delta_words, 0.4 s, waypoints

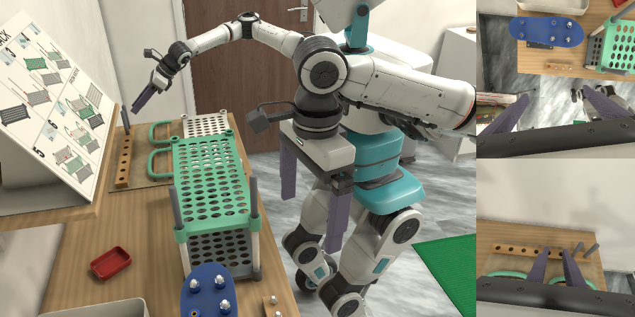R -399 609 1258, -70 71 -9, -12 1 99, 32. L 94 441 476, 0 100 0, -39 0 92, 128. Base. Camera 786, -3 56 83, 100 5 0

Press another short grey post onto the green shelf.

R left 42 down 35 away 70 cw 8 L right 0 B500500500
